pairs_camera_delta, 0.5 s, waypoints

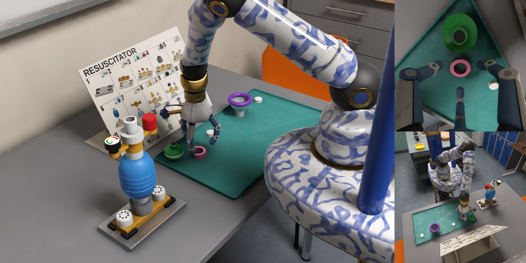R 1 32 1375, 4 83 55, 31 -53 79, 71, tips 0 -44 147, 37 22 147, -38 22 147. Base. Camera 833, -3 -83 -55

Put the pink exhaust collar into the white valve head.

position x=+0 y=+5 z=+3 rotation rx=+0.1 ry=-0.1 rz=+0.1 grip=-6 thumb thumb_x=+0 thumb_y=+5 thumb_z=+0 index index_x=-4 index_y=-3 index_z=+0 middle middle_x=+4 middle_y=-3 middle_z=+0 | base forward=+0 left=+0 turn_left=+0.0
